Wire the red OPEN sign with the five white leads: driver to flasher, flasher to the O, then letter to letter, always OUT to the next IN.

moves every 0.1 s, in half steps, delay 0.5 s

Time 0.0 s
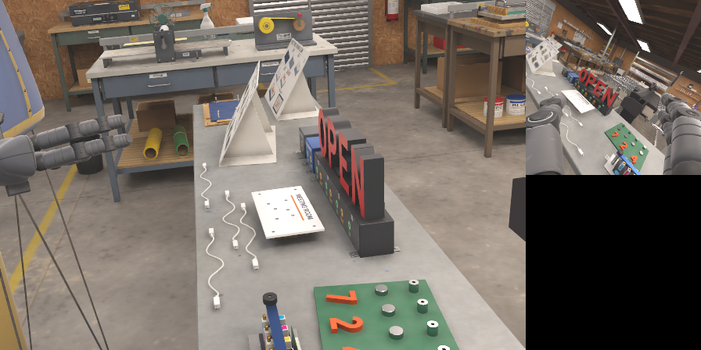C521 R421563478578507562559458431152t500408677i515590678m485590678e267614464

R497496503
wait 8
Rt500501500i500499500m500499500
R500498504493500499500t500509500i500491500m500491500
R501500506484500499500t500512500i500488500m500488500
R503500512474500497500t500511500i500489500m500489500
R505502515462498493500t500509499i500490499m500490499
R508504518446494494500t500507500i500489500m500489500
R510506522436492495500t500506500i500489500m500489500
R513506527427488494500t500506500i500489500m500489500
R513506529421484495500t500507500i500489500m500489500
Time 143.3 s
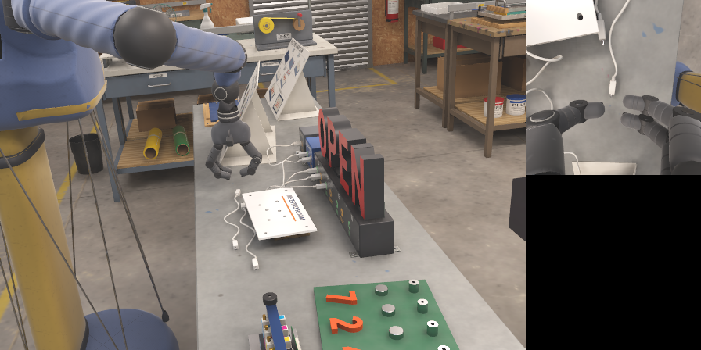C521 R464648645501600509400500506025t500476659i515523660m485522660e434530540

R494536478
R494536483499504498500
R497528488
R497520495
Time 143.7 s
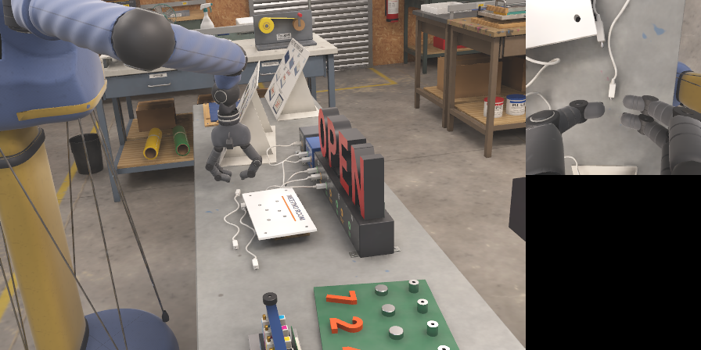C521 R464650643500600509400500507025t500476659i515523660m485522660e433530539

R497512499
R498506501
Ri500500502
hold
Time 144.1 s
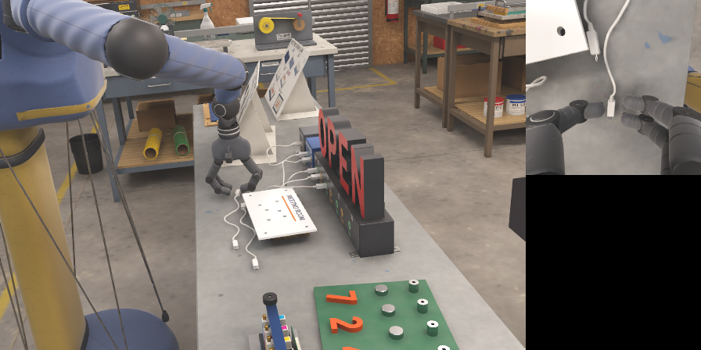C521 R463659638501600508401500511025t500476659i515523660m485522660e430534537

hold
Rt500504500i500497502m500495500
R498500501500500500500
Rt500504500m500495500
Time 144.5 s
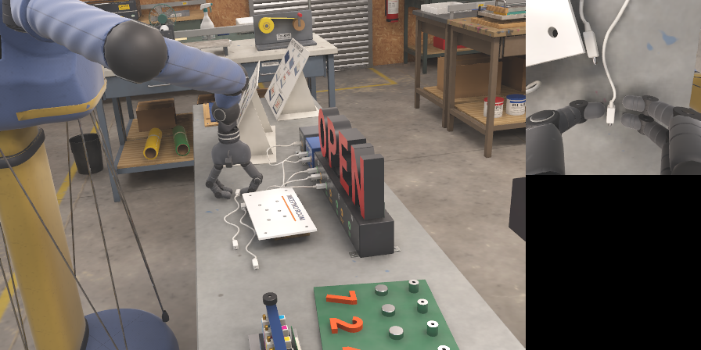C521 R463661638501600508401500511024t500476658i515522658m485522660e429536537

R498500501t500503500i500497501m500495500
Rt500503500i500496501m500495500
R498498501t500503500m500495500
Rt500503500i500497501m500495500
Rt500504500i500497501m500498500
Rt500498500i500496501m500501500
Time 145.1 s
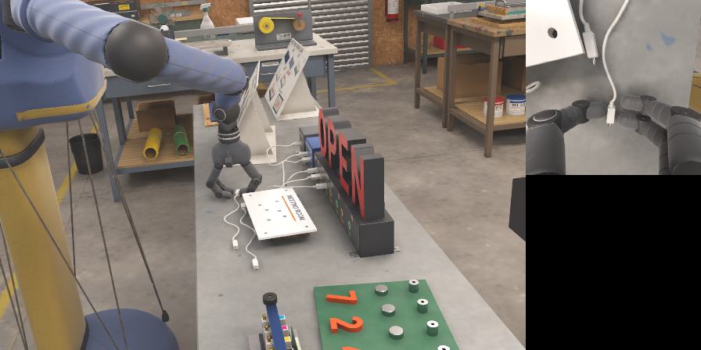C521 R463661638501600508401500511016t500480658i515520659m485517660e429536537

R499500503t500498500
Ri500496501
Ri500496501
R498498501i500496501
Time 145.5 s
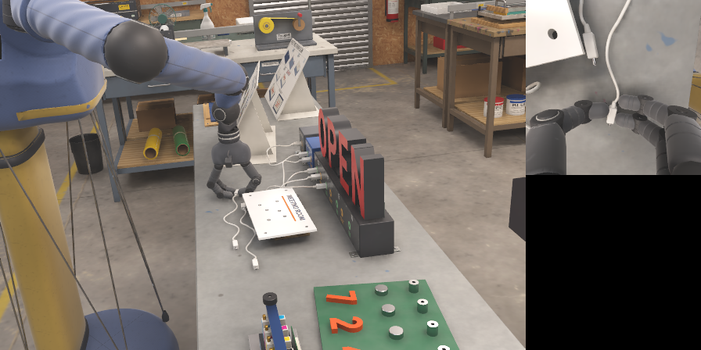C521 R463661638501600508401500511009t500483658i515516659m485513660e429536537

Ri500496501
Ri500496501
Ri500496501
Ri500495501
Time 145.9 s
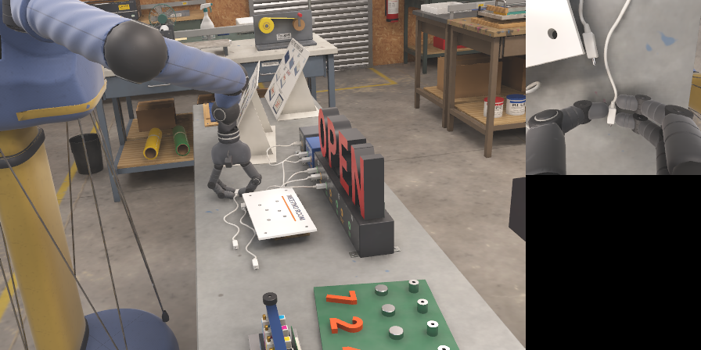C521 R463661638501600508401500511010t500481658i515512659m485514660e429536537

R501500502i500495500
Ri500495500
R499498503t500507497i500497498m500495497
Rt500512494i500494496m500491495
